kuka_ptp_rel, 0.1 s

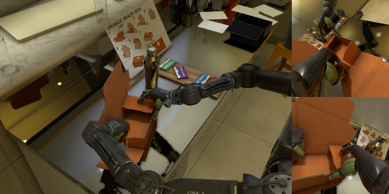R joints 60 29 -74 101 11 -72 91, 590 -63 88, 37 22 -90, 92 -24 31, 91, tips 25 -3 126, 24 104 125, 5 101 126, -10 40 66, -21 39 60. L joints 67 20 -62 43 108 -71 -84, 607 99 41, 11 -18 -98, 3 98 -18, 0, tips 18 -33 108, 19 -49 107, 6 -46 59, -10 -43 56, -22 -42 51. Torso joints 389. Base. Camera 115 620 911, 43 -60 -67, -82 -58 -1

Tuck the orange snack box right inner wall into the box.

R: PTP_REL {A1 -0.46, A2 0.06, A3 0.16, A4 0.26, A5 -1.21, A6 -0.32, A7 1.18}
R: GRIP(92.7)
R: SET_thumb({thumb_x -4.6, thumb_y -1.9, thumb_z 0.6})
